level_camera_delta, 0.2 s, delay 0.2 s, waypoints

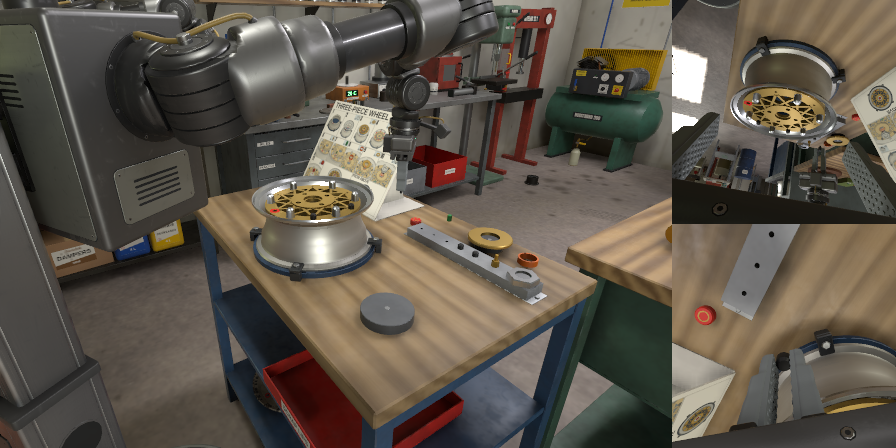R 151 321 890, 0 100 0, -25 0 -97, 12. L -269 171 1073, 44 77 -46, 72 0 69, 110. Base. Camera 477, 0 43 90, 100 1 0

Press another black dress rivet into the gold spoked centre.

R412477530500467501488 L500499500500501500500 B500500500
